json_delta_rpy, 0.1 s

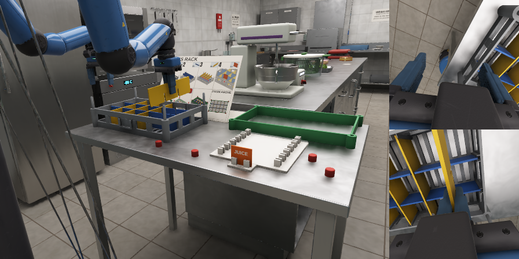R 494 -205 157, 7 -3 -100, -29 -96 1, 8. L 600 200 171, 0 0 -100, 0 -100 0, 94. Base. Camera -433 -648 327, 89 34 -31, 34 -94 -5

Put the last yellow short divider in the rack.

{"right": {"position": {"x": 0.1, "y": 3.9, "z": -8.2}, "rotation": {"roll": 0.0, "pitch": -0.1, "yaw": 0.4}, "grip": 0.00}}
